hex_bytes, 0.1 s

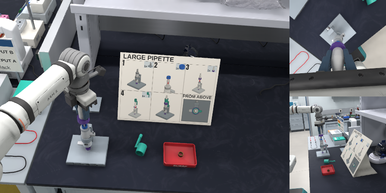R -166 736 602, 0 100 0, 75 0 -66, 26. Camera 977, 5 73 68, 100 -6 0

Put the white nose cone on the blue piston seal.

8037FE865800800800FE7
